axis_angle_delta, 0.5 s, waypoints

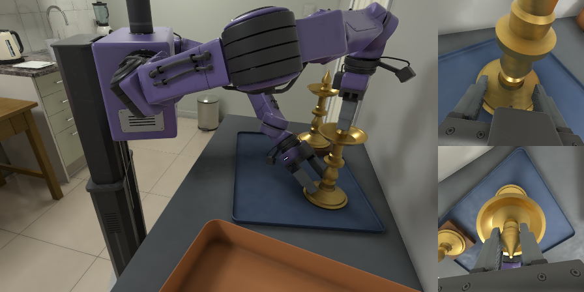R 539 -253 1088, 0 0 -100, -64 -76 0, 29. L 523 -234 890, 50 -65 -58, -79 -61 -1, 72. Base. Camera 158 -784 1351, 11 86 -50, 99 -13 1

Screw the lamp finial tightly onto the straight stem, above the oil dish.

right position: 0.0 0.1 -0.1; rotation: 0.01 0.01 -1.00 69.1; gripper: 1.9
left position: 0.2 0.0 -0.6; rotation: 0.51 0.74 -0.44 1.0; gripper: 7.2
base: 0.0 0.0 0.1
